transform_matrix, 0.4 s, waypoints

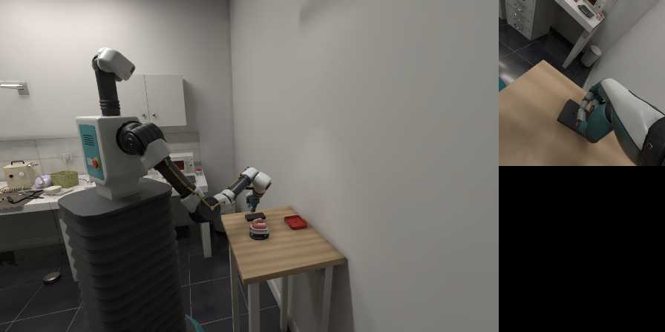R 478 -293 902, -2 3 -100, 57 82 1, 0, tips 17 37 106, 19 53 107, 6 45 65, -10 42 58, -22 41 53. Base. Camera -430 -959 1441, 78 58 -25, 59 -81 -2
matrix: -0.823 0.568 -0.024 0.478 0.567 0.823 0.032 -0.293 0.038 0.013 -0.999 0.902; gripper: 0.000; thumb: 0.017 0.037 0.106; index: 0.019 0.053 0.107; middle: 0.006 0.045 0.065; ring: -0.010 0.042 0.058; little: -0.022 0.041 0.053
base: 0.000 0.000 0.000

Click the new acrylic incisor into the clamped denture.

matrix: -0.523 0.833 -0.182 0.452 0.852 0.519 -0.073 -0.317 0.034 -0.193 -0.981 0.939; thumb: 0.018 0.041 0.104; index: 0.019 0.050 0.106
